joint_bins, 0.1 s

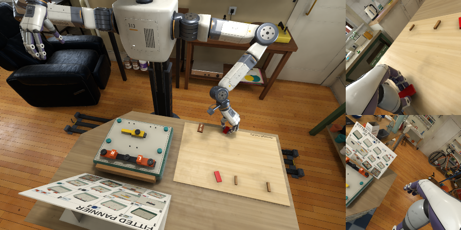R joints 113 69 -67 128 -88 101 -122, 408 -265 450, 0 0 -100, 100 0 0, 96, tips 15 -12 123, 21 106 124, 4 106 125, -13 107 122, -28 104 102. L joints 81 91 -123 123 25 -71 122, 350 499 31, 0 1 -100, -45 -89 0, 18, tips 15 -30 124, 24 -62 125, 6 -62 125, -10 -40 63, -21 -39 57. Torso joints 787. Base. Camera 889 315 772, -61 -13 -78, -21 98 -1

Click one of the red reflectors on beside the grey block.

128 128 128 128 128 128 128 255 128 128 128 128 128 128 128 128 128 128 128 128 128 128 128 130 132 133 131 132 125 122 8 128 128 128 128 128 128 128 128 128 128 128 127 128 128 128 128 128 128 128
